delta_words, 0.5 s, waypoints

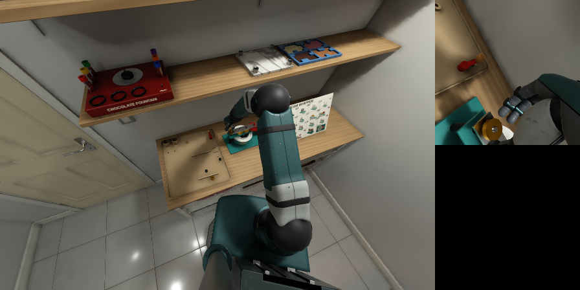R 94 772 608, 28 96 -6, -50 20 84, 35, tips 15 22 124, 24 71 125, 6 72 125. Base. Head 10 58. Camera 963, 0 85 53, 100 0 0

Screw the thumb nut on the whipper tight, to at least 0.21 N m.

R right 1 down 17 tipaway 0 open 1t500500500i500501500m500500500 B500500500 E501500
